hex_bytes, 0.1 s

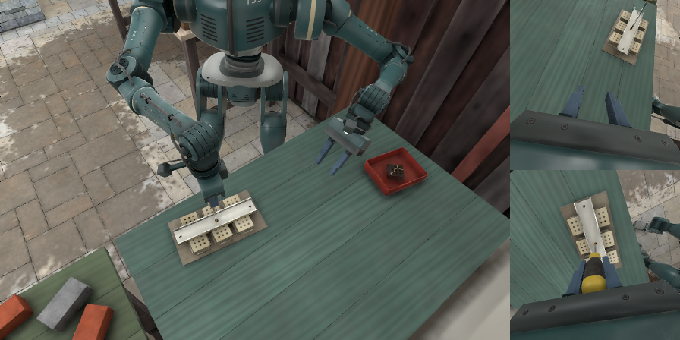R -108 674 408, 0 100 1, -38 -1 93, 27. L 195 703 526, -48 77 -41, -64 1 77, 41. Base. Camera 837, 0 81 59, 100 0 0

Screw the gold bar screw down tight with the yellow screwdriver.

8067FD8007E87F7AC0FFF800800800800800800A1B800800800
